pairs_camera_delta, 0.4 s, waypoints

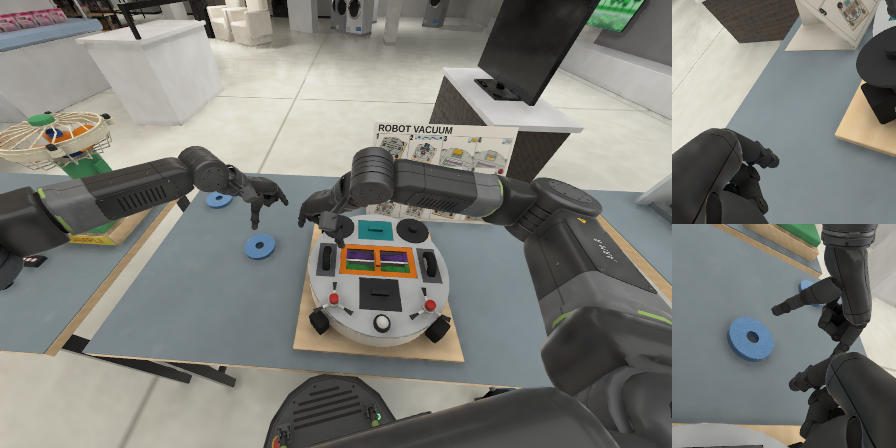R -38 23 535, 0 67 74, -84 -40 36, 71, tips 15 -12 123, 15 106 124, 6 43 74, -10 40 66, -21 39 59. L -182 -30 629, 0 67 74, -60 59 -54, 71, tips 15 12 123, 15 -105 124, 6 -43 74, -10 -40 66, -21 -39 58. Base. Head -11 46. Camera 1381, 1 -67 -75

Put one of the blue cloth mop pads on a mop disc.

R: position x=-131 y=+49 z=+32 rotation rx=+0.6 ry=-9.4 rz=-10.0 thumb thumb_x=+0 thumb_y=+0 thumb_z=+0 index index_x=+0 index_y=+0 index_z=+0 middle middle_x=+0 middle_y=+0 middle_z=+0 ring ring_x=+0 ring_y=+0 ring_z=-1 little little_x=+0 little_y=+0 little_z=+0 | L: position x=-158 y=-6 z=+29 rotation rx=+0.5 ry=-14.6 rz=-15.8 grip=+1 thumb thumb_x=+0 thumb_y=+1 thumb_z=+0 index index_x=+0 index_y=+0 index_z=+0 middle middle_x=+0 middle_y=+0 middle_z=+0 ring ring_x=+0 ring_y=+0 ring_z=+0 little little_x=+0 little_y=+0 little_z=+0 | base forward=+0 left=+0 turn_left=+0.0
